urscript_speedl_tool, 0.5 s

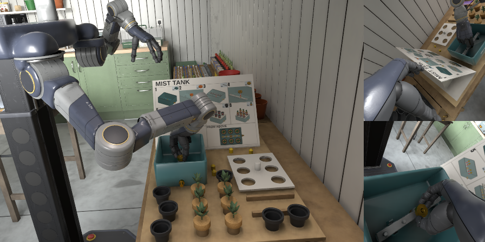R -35 492 913, 1 100 0, -59 0 81, 22, tips 14 28 124, 23 65 125, 6 65 124, -9 40 63, -21 39 58. L -167 198 1229, 0 100 0, -92 0 40, 96, tips 15 12 123, 21 -106 124, 4 -106 125, -13 -107 122, -28 -104 102. Base. Camera 560, -2 37 93, 100 6 0

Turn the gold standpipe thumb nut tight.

speedl(in_tool([0.001, -0.001, 0.001, 0.01, 0.01, 1.52]), a=5) # right
rq_move(237) # right
set_thumb([0.001, 0.005, 0.000]) # right
set_index([-0.001, -0.005, -0.001]) # right
set_middle([0.000, -0.004, -0.001]) # right
set_ring([-0.001, 0.000, -0.008]) # right
set_little([0.001, 0.001, -0.009]) # right
speedl(in_tool([0.000, 0.000, 0.000, 0.00, 0.00, 0.00]), a=5) # left
rq_move(0) # left
set_thumb([0.000, 0.000, 0.000]) # left
set_index([0.000, 0.000, 0.000]) # left
set_middle([0.000, 0.000, 0.000]) # left
set_ring([0.000, 0.000, 0.000]) # left
set_little([0.000, 0.000, 0.000]) # left
set_base([0.000, 0.000, 0.000])
